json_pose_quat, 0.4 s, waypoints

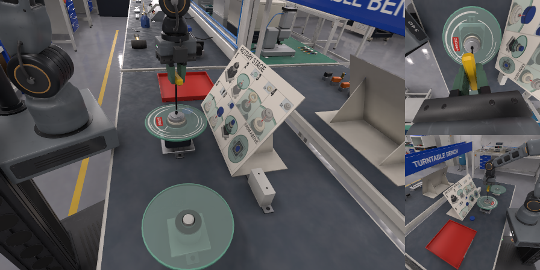R 351 -180 251, 0 0 -100, 97 -23 0, 17. Base. Camera 51 -678 511, 50 60 -63, 80 -60 6
{"arm": {"position": [0.351, -0.180, 0.251], "rotation": [0.003, 0.784, 0.621, 0.000], "gripper": 0.017}, "base": [0.000, 0.000, 0.000]}

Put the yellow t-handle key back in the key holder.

{"arm": {"position": [0.351, -0.181, 0.254], "rotation": [0.003, 0.943, 0.333, -0.002], "gripper": 0.000}}
